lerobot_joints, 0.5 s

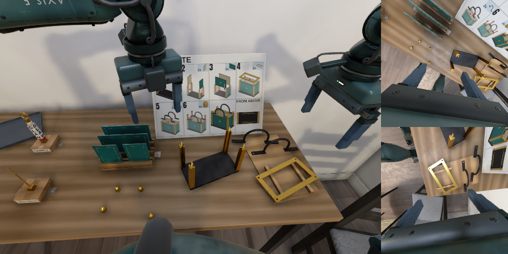R joints 108 78 -93 117 -80 101 -51, 367 -359 243, 0 0 -100, 100 1 0, 110. L joints 114 16 -99 92 -67 88 -92, 432 12 274, 0 0 -100, 25 -97 0, 84. Torso joints 390. Base. Head -9 43. Camera 111 -13 523, 72 -11 -69, -15 -99 0
{"right_j1.pos": 108.2, "right_j2.pos": 78.5, "right_j3.pos": -93.3, "right_j4.pos": 116.8, "right_j5.pos": -80.2, "right_j6.pos": 101.4, "right_j7.pos": -51.3, "right_grip.pos": 100, "left_j1.pos": 113.9, "left_j2.pos": 15.9, "left_j3.pos": -98.7, "left_j4.pos": 91.6, "left_j5.pos": -67.2, "left_j6.pos": 87.7, "left_j7.pos": -91.7, "left_grip.pos": 76, "t1.pos": 390.3, "forward.pos": 0.0, "left.pos": 0.0, "turn_left.pos": 0.0, "pan.pos": -8.8, "tilt.pos": 43.4}

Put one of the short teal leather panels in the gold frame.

{"right_j1.pos": 108.1, "right_j2.pos": 78.4, "right_j3.pos": -93.4, "right_j4.pos": 116.8, "right_j5.pos": -80.2, "right_j6.pos": 101.4, "right_j7.pos": -51.2, "right_grip.pos": 100, "left_j1.pos": 112.2, "left_j2.pos": 28.4, "left_j3.pos": -109.0, "left_j4.pos": 94.6, "left_j5.pos": -71.1, "left_j6.pos": 80.9, "left_j7.pos": -65.3, "left_grip.pos": 23, "t1.pos": 390.6, "forward.pos": -0.2, "left.pos": 0.0, "turn_left.pos": 0.0, "pan.pos": -8.9, "tilt.pos": 43.4}
